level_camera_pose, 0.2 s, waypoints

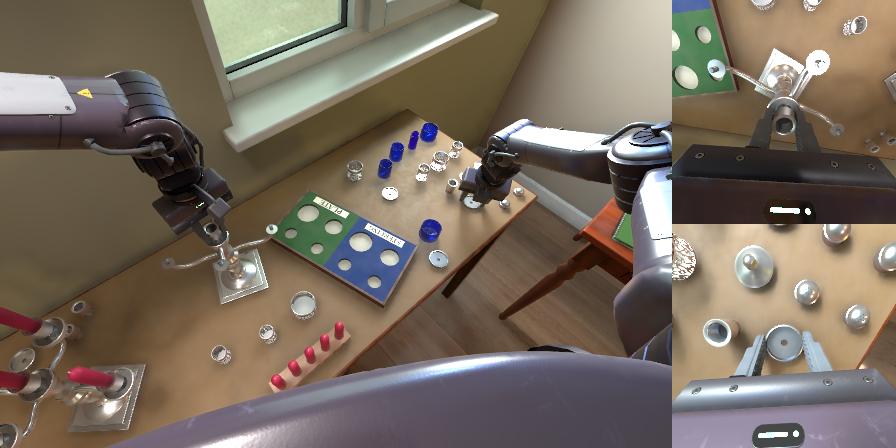R 386 702 550, 10 97 24, 93 0 -37, 45. L -236 511 324, 0 100 0, -70 0 -72, 26. Base. Camera 1499, 0 83 55, 100 0 0
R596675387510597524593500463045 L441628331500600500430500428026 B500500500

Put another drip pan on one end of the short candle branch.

R596675387510597524593500463036 L441628331500600500430499428041
